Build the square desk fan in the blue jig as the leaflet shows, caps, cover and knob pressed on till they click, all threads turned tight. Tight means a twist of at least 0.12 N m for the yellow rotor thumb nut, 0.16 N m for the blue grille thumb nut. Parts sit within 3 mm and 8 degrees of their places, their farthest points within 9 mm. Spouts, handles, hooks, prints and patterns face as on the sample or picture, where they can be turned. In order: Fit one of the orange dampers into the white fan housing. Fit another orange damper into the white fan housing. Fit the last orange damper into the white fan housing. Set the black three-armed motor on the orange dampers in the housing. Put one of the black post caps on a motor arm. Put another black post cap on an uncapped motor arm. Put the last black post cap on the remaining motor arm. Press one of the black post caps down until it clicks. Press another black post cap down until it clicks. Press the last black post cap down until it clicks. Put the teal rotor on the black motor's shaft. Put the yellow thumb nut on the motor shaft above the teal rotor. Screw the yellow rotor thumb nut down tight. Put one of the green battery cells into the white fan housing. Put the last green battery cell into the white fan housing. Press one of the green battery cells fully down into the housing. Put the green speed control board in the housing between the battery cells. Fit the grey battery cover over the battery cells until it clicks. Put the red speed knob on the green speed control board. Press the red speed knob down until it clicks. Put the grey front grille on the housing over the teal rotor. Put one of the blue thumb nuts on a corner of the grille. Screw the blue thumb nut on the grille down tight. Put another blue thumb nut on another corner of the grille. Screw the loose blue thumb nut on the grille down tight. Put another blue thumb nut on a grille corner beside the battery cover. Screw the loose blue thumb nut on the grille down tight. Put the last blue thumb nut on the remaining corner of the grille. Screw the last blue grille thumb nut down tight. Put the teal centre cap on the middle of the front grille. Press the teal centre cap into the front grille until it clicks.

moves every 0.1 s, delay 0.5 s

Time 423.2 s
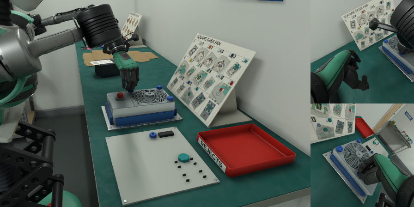C525 R477589477502600502549501413003t514537624i521552623m504557623r488558622l473560609e464530417 L457570525507595470402500478031t516485607i516422607m506457574r490460566l478461559e351543561

R497507500t501504499i500505502m499502502r500499500l500499500
R498501499t501495500i500510502m499507502r500507500l500508500
R498495499t500489501i500514503m499510502r500510500l500510500
R499491498t500488501i500514502m500510502r500510500l500508500
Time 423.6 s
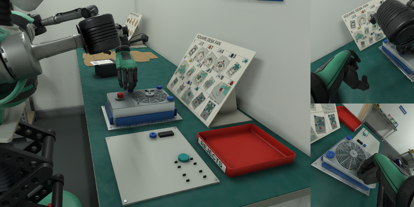C525 R477589477502600501534500406000t514539623i521551623m505557623r487558622l473560609e464530419 L457570525507595470402500478031t516485607i516422607m506457574r490460566l478461559e351543561

R500491498i500509501l500506500
R500494499i500503500l500503500
hold
Ri500499500
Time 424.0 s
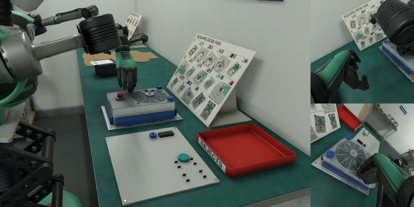C525 R477589478501600501534500406004t515538623i521555623m504559624r487559622l472561609e463529419 L457570526507595470402500478031t516485607i516422607m506457574r490460566l478461559e351543561

hold
hold
R501498498500498500500t500493500i500506500m500506500r500506500l500506500
R501497496500495500500i500506500
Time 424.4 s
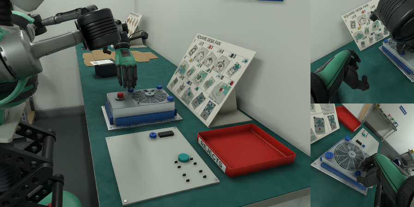C525 R477586477501600501534501406024t515528624i521567625m504567625r487567622l472569609e463527418 L457570525507595470402500478031t516485607i516422607m506457574r490460566l478461559e351543561

R502496492500489500500t500495500m500504500e503490488
R503496489500483500500e503483482
R505496484501477500500e505481473
R506498480500472500500e508486466
R508498478500470500500e508488462
